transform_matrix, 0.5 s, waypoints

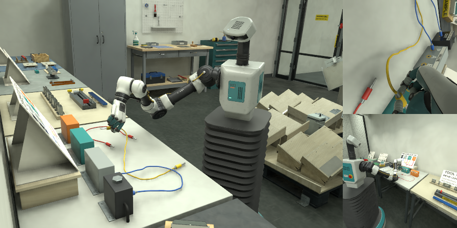R 535 -474 97, 29 -56 -78, 55 76 -34, 3, tips 18 34 106, 19 59 108, 7 45 63, -10 43 55, -22 42 51. Base. Camera 1570 346 612, -85 -41 -32, -45 89 3
matrix: -0.780 0.554 0.290 0.535 0.334 0.761 -0.556 -0.474 -0.529 -0.337 -0.779 0.097; gripper: 0.003; thumb: 0.018 0.034 0.106; index: 0.019 0.059 0.108; middle: 0.007 0.045 0.063; ring: -0.010 0.043 0.055; little: -0.022 0.042 0.051
base: 0.000 0.000 0.000

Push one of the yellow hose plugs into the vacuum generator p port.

matrix: -0.781 0.553 0.290 0.535 0.333 0.761 -0.556 -0.473 -0.528 -0.338 -0.779 0.096; gripper: 0.001; thumb: 0.019 0.042 0.102; index: 0.020 0.049 0.102; ring: -0.010 0.043 0.056
base: -0.009 -0.025 0.030
